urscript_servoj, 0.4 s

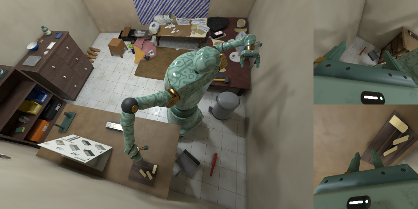R joints 17 134 -69 106 -38 36 -145, 231 -640 76, 9 -3 -100, 99 -9 9, 35. L joints -41 33 90 125 -83 106 -75, 250 450 221, 69 -58 -44, -58 -80 13, 110. Torso joints 230. Base. Camera 513 -500 1141, -45 18 -87, 59 79 -14
servoj([0.2930, 2.3354, -1.2092, 1.8501, -0.6596, 0.6228, -2.5225]) # right
rq_move(175) # right
servoj([-0.7070, 0.5687, 1.5731, 2.1876, -1.4537, 1.8438, -1.3054]) # left
rq_move(0) # left
set_torso([0.230])
set_base([0.000, 0.000, 0.0000])

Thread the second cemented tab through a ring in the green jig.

servoj([0.0665, 2.3143, -0.8545, 1.8321, -0.9150, 0.5430, -2.6233]) # right
servoj([-0.7070, 0.5681, 1.5733, 2.1873, -1.4531, 1.8444, -1.3064]) # left
set_base([0.000, 0.000, 0.0001])
